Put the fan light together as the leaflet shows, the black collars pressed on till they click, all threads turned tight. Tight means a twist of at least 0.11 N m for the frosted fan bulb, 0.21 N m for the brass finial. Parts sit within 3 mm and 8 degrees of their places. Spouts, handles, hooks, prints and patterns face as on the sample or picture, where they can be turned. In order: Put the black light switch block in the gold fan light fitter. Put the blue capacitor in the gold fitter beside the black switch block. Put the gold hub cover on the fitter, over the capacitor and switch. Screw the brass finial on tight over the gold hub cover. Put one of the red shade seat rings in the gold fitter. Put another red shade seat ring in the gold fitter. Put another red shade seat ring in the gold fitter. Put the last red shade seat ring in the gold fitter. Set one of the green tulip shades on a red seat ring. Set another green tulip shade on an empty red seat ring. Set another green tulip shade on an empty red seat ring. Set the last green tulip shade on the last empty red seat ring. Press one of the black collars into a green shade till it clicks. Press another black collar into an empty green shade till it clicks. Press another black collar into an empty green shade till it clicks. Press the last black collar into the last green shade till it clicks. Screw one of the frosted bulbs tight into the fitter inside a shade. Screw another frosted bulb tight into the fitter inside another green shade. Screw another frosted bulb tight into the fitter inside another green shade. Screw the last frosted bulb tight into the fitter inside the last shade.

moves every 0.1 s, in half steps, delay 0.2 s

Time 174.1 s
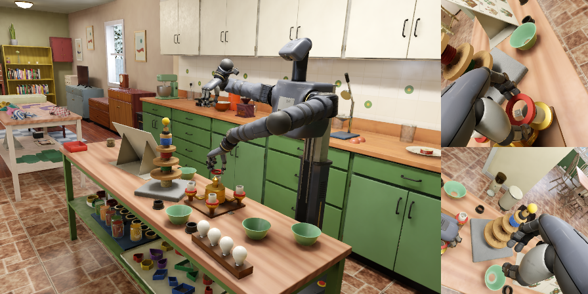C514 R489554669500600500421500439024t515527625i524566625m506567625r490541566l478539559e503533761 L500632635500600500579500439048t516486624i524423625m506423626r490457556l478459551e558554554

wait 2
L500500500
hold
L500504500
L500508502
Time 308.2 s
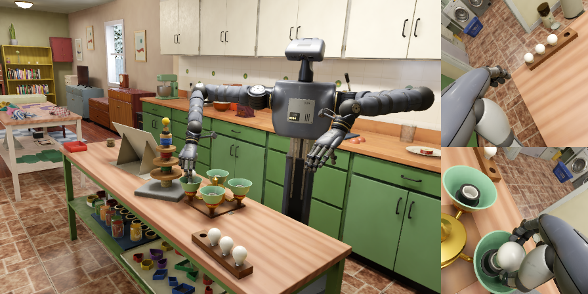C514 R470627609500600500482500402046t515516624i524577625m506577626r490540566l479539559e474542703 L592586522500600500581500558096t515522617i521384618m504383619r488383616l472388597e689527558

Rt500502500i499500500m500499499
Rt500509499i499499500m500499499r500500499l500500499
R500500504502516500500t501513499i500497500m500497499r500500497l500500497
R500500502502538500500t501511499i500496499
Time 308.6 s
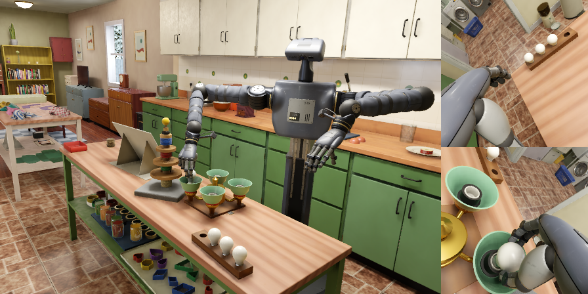C514 R470627609500600500484500401044t515515624i524574625m506574626r490540566l479539559e474542703 L592586522500600500581500558096t515522617i521384618m504383619r488383616l472388597e689527558

R500500500500552500500i500493499m500494499r500500497l501500498
R500500500500560500500t500509499i499493499m500493499r500500497l501501498
R500500500500576500500l501501498
R500500500498590500500i499494499r500500497l500500498
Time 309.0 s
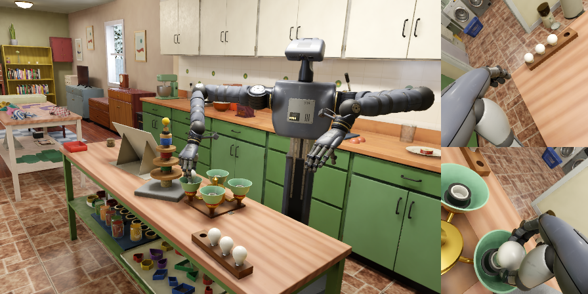C514 R470627609500600501462501407041t515518624i524575625m506575625r490540563l479540556e473542703 L592586522500600500581500558096t515522617i521384618m504383619r488383616l472388597e689527558

R500500500498596500500l500500498
R500500500500598500500t501510498r500501497l500500498
R500500500502598500500
R500500500502596500500t501511498m500495498l500501498
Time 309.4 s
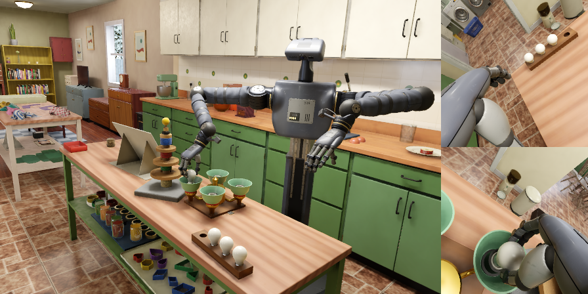C514 R470628609500600499416500446041t515518625i524574625m506574626r491540559l479540554e470547694 L592585522500600500581500558096t515522617i521384618m504383619r488383616l472388597e689527558

R500500500502596500500r499501499e495532414
R500500500500596500500
R500500500500598500500
R500500500502598500500t502511499r500501499
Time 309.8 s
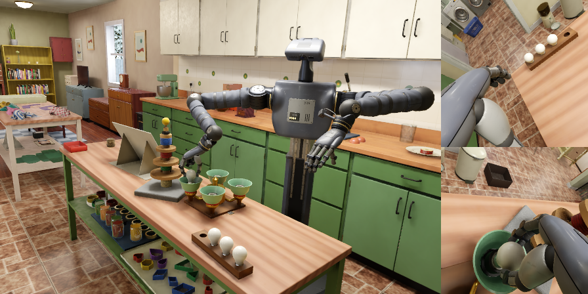C514 R470628609500600500401500514041t514517624i524574625m506574625r490541557l479541551e468554677 L592586522500600500581500558096t515522617i521384618m504383619r488383616l472388597e688527558

R500500500502596498500e506514446
R500500500500586498500t502507499i500497499m500497499e504500454
R500500500500556500500t500502500i500499500m500499500
R500498498500512500500t500499500i500501500m500501500r500499501e499486486
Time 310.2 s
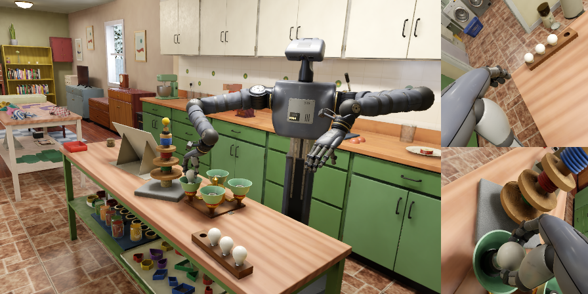C514 R470628609500600500434500575041t514517624i524574625m506574625r490542556l478541551e469559664 L592585522500600500581500558096t515522617i521384618m504383619r488383616l472388597e689527558

R500498500500454498500t500498500i500502500m500502500
R500500500500412498500t500496500i500503500m500503500
R502500502500396500500t500495500i500506500m500506500r500500501l500500501
R502500502500394500500t501497500m500505500r500498503l500499503
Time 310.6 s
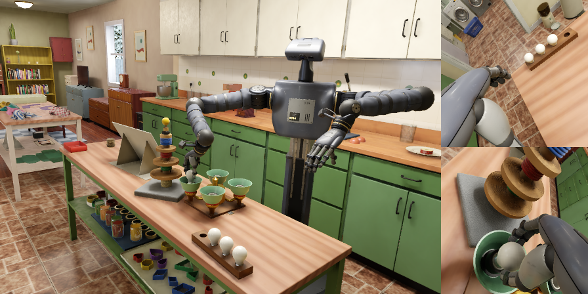C514 R470628609500600500441500581045t514516624i524575625m506576626r490542557l478541551e469556662 L592585522500600500581500558096t515522617i521384618m504383619r488383616l472388597e689527558

R500500500500394500500t501499500r500499506
R500500500500392500500l501498505
R500500502500392500500r500499503l500499503
R500500502500394500500r500500502l500500503
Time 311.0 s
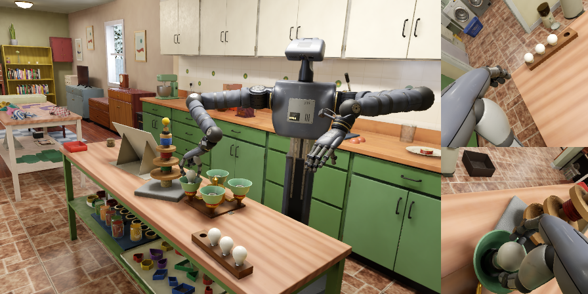C514 R470628609500600500401500517054t514512624i524581625m506581625r490540560l478540554e468552675 L592586522500600500581500558096t515522617i521384618m504383619r488383616l472388597e689527558

R500500502500394500500r500500502l500500502
R500500500500398498500
R498500500498410498500r500500502l500500502
R498500500498422498500
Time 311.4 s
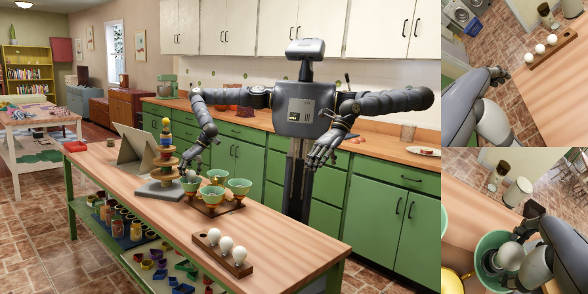C514 R470628609500600501419500441054t515512624i524581625m506581625r490540564l478539558e471546695 L592585522500600500581500558096t515522617i521384618m504383619r488383616l472388597e689527558

R498500500498436500500t500505500i500495500m500495500
R496498498498460500500l501500500
R498498500498482500500t500505500i500495500m500495500
R500498500t500504500i500495500m500495500
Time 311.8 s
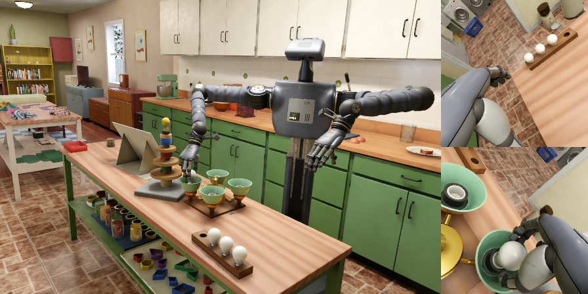C514 R470628609500600501466500406052t515513624i524580625m506580625r490540566l478539559e473542703 L592586522500600500581500558096t515522617i521384618m504383619r488383616l472388597e689527558

Rt500504500i500495500m500495500
Rt500501500i499499500m500499500
R500500500t501506499i499498500m500498499r500500498l500500499
R500500500500508500500t501511498i499496499m500496498r500500497l500500497
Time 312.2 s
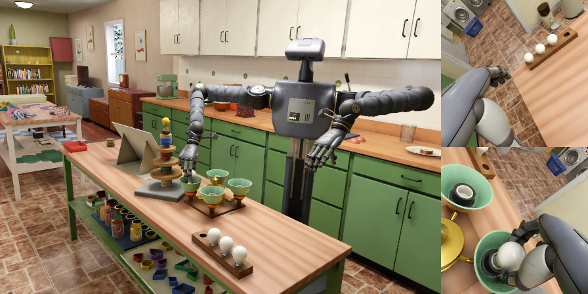C514 R470628609500600500473500404043t515516625i524575626m506575626r490540566l479539559e474542703 L592586522500600500581500558096t515522617i521384618m504383619r488383616l472388597e689527558

R500500502502532500500r500500497
R500500500502552500500t500511499i500494499m500494499r500500497l501500497
R500500500500566500500t500510499r500500497
R500500500498582500500r500500497l500501498
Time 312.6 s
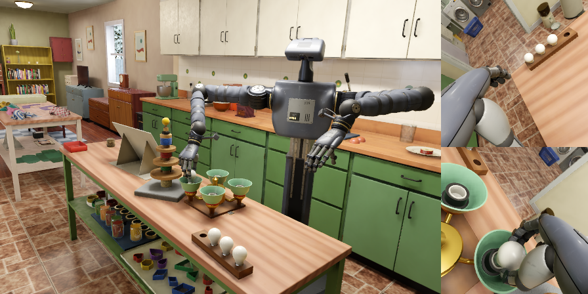C514 R470628609500600501459501409041t515518624i524575625m506575625r490540563l479539557e473542703 L592585522500600500581500558096t515522617i521384618m504383619r488383616l472388597e689527558

R500500500500594500500r500500497l500500498
R500500500500600500500
R500500500500602500500t502511498r500501497l500501498
R500500500500602500500e486528408
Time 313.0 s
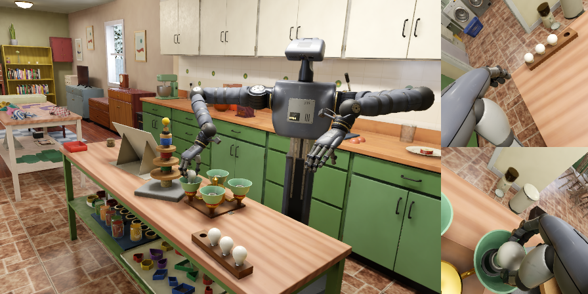C514 R470628609500600500414500449041t514518624i524574625m506574626r490540559l479540554e471546695 L592585522500600500581500558096t515522617i521384618m504383619r488383616l472388597e689527558

R500500500502600500500
R500500498502600500500r499501499l500501499
R500500500502602500500
R500500500502602498500
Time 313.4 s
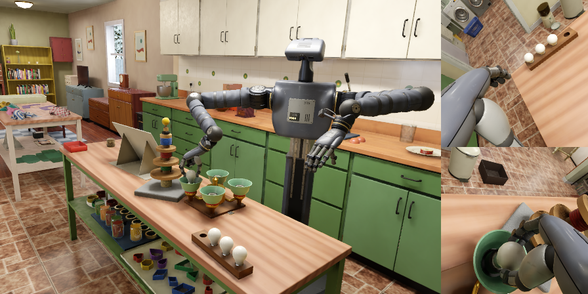C514 R470628609500600499402500520041t515518624i524574625m506574626r490541557l479541552e468552677 L592586522500600500581500558096t515522617i521384618m504383619r488383616l472388597e689527558

R500500500500600498500r500502499
R500500500500600498500e506506452
R500500500500592498500t502508499i499497499m500497499r500501500e504494458
R500498498500562500500t500502500i500499500m500499500r500499500
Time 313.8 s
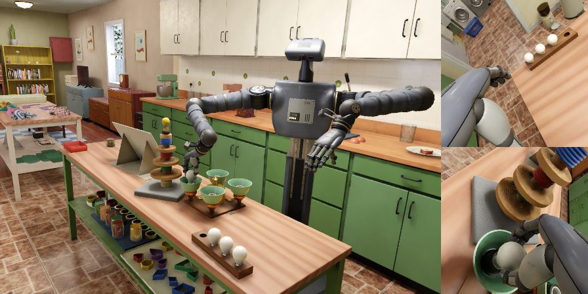C514 R470628609499600500441500581041t514518624i524574625m506574626r490542556l478542551e469558664 L592586522500600500581500558096t515522617i521384618m504383619r488383616l472388597e689527558

R500498500500518498500t500499500i500501500m500501500
R500500500500464498500t500497500i500502500m500502500r500499500
R500500500500420498500t501497500i500503500m500503500
R502500500500400500500t500496500i500505500m500505500r500500501l500500501
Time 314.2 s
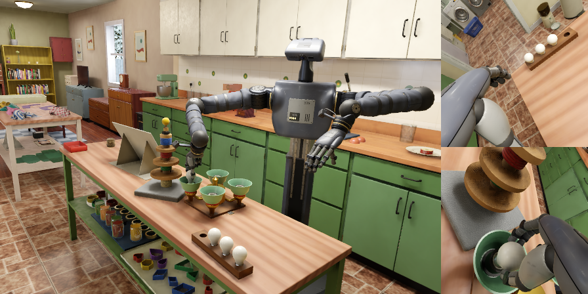C514 R470628609500600500468500595044t514516624i524575625m506575626r490542556l478542551e470557658 L592586522500600500581500558096t515522617i521384618m504383619r488383616l472388597e689527558

R502498502500398500500i500505500m500505500r500499502l500500503
R500500500500398500500r500499506l501498505
R500500500500398500500t501500500r500499504l500499503
R500500500500398500500l501498504
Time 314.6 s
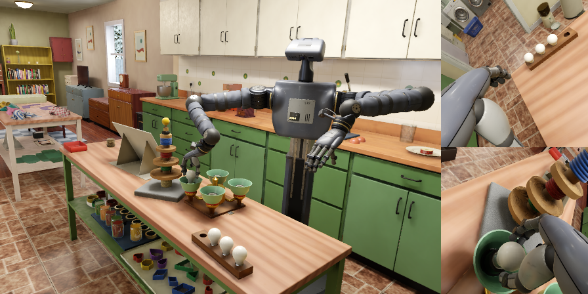C514 R470628609500600500414500551053t514512624i524580625m506581626r490541558l478542553e468554666 L592586522500600500581500558096t515522617i521384618m504383619r488383616l472388597e689527558

R500500502500398500500r500500502
R500500502500398500500l501499503
R500500502500398498500r500500502l500500502
R500500500498398498500r500500502
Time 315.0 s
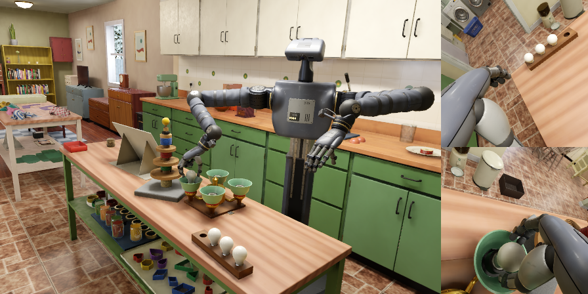C514 R470628609500600501403500477054t515512624i524581625m506582626r490540563l479539558e468550682 L592586522500600500581500558096t515522617i521384618m504383619r488383616l472388597e689527558

R498500500498402500500r500500502
R498500502498416500500r500500502
R498498500498430498500
R498500500500438498500t500504500i499496500m500496499
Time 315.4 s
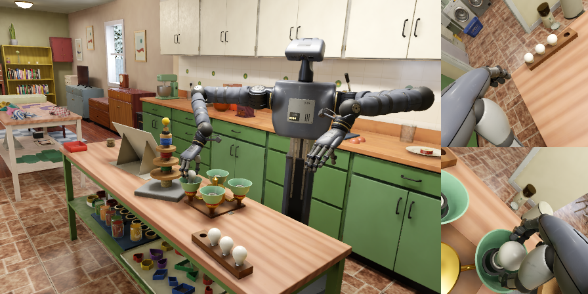C514 R470628609499600501443500418054t515512624i524581625m506582626r490540565l479539560e472545699 L592585522500600500581500558096t515522617i521384618m504383619r488383616l472388597e689527558

R496498498498458500500t500505500i499495500m500494499
R496498498498478500500t500505500i500495500
Rt500504500i500495500m500495500
R500500500t500499500i500495500m500496500
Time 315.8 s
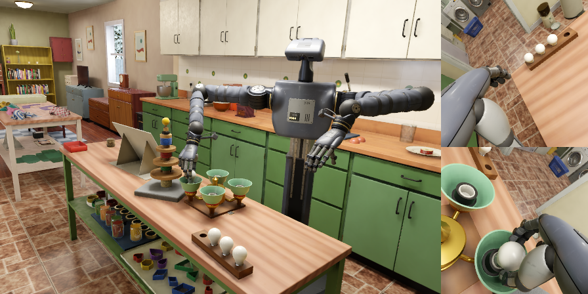C514 R470628609500600500477500403046t515516624i523577625m506577625r490540566l479539560e474542703 L592586522500600500581500558096t515522617i521384618m504383619r488383616l472388597e689527558

Rt500501500i500499500m500501500
Rt500506499i500499499m500499499r500500499l500500499
Rt500511498i500497499m500497499r500500497l500500497
Ri499496499m500496499l501500497
R500500500500510500500t500510499i499494500m500495500r500500497
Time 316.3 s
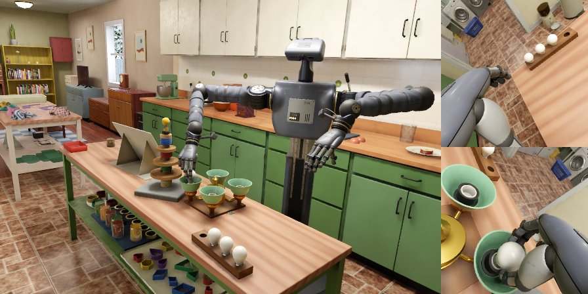C514 R470628609500600500479500402043t515517624i524575625m506575625r490540565l478539559e474542703 L592586522500600500581500558096t515522617i521384618m504383619r488383616l472388597e689527558

R502500500502534500500m500495499r500500497l501501498
R502500500502552500500t501509499r500500497l501500498
R500500500500562500500r500500497l500500498
R500500500500578500500r500500497l500500498
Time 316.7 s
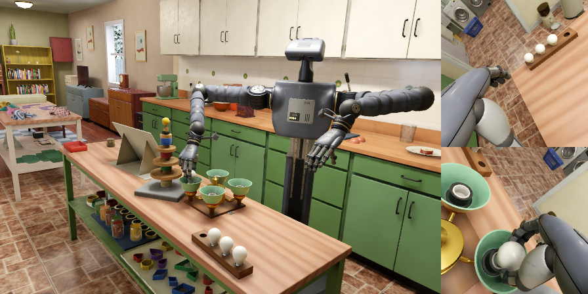C514 R470628609500600501463501407042t514518624i524575626m506575625r490540561l479540556e473542703 L592586522500600500581500558096t515522617i521384618m504383619r488383616l472388597e689527558

R500500500500594500500
R500500500500602502500r500501498l500501498
R500500500500604502500e479526413
R500500500500604500500
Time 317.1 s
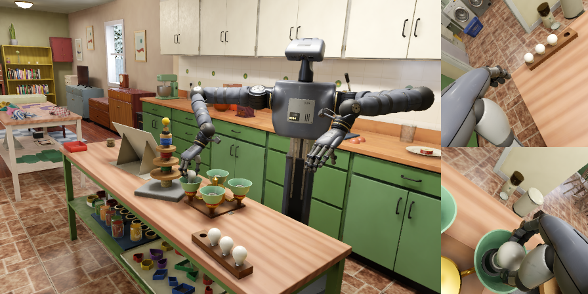C514 R470628609501600500417500444042t515518624i524575626m506575625r491540558l479540553e471546696 L592585522500600500581500558096t515522617i521384618m504383619r488383616l472388597e689527558

R500500498502604500500r499501499l500501499
R500500500502604500500
R500500500502604500500
R500500500502604498500t502510499i500496499r500502499
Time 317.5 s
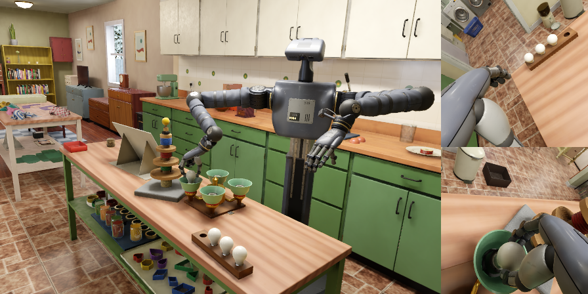C514 R470628609500600499401500516042t514517624i523574626m506574625r490541557l478541552e468551678 L592585522500600500581500558096t515522617i521384618m504383619r488383616l472388597e688527558

R500500500502604498500
R500500500500602498500
R502500500500602498500e506504458
R500500500500604498500t503511498e503484466
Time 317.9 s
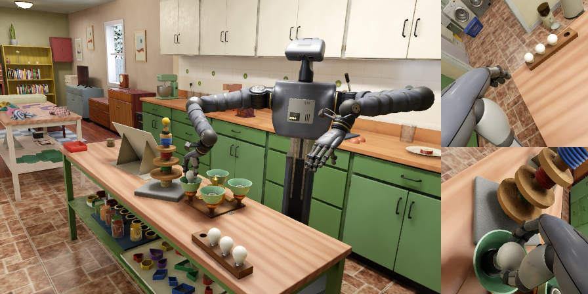C514 R470629609499600500439500579042t514517624i524574625m506574625r490543556l478542551e469556663 L592586522500600500581500558096t515522617i521384618m504383619r488383616l472388597e689527558

R500500498500604498500
R500500498500604498500
R500500500500604498500
R500500500498604498500
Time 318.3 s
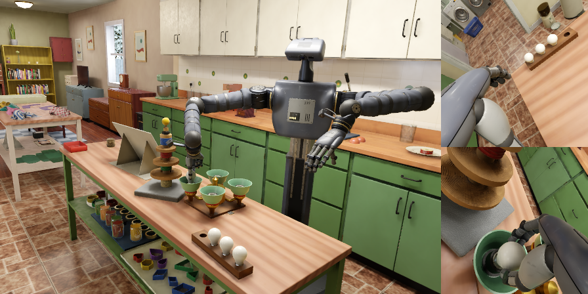C514 R470629609499600500510500600042t515518624i524574625m506575625r490543556l478542551e470556657 L592586522500600500581500558096t515522617i521384618m504383619r488383616l472388597e689527558

R500498500498604498500
R500500500498604498500t503509499i499495499e494494544
R500500500498598498500t502507499i499496499m500496499
R498498500498568498500t500502500i500499500m500499500
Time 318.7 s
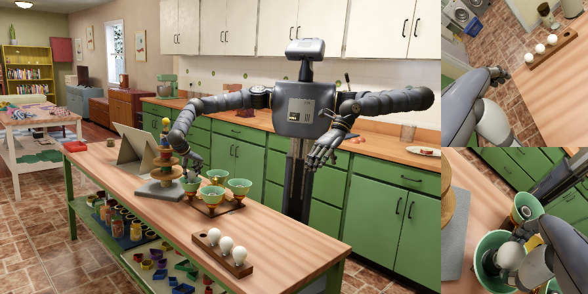C514 R470629609499600501575500566042t515518624i524575625m506575625r490543556l478542551e469558660 L592586522500600500581500558096t515522617i521384618m504383619r488383616l472388597e689527558

R498498500498526498500t499500500i500501500m500501500
R500498500498468500500t500498500i500502500m500502500
R500500500498422500500t501497500i500503500m500503500
R500500498500400500500t500496500i500504500m500504500
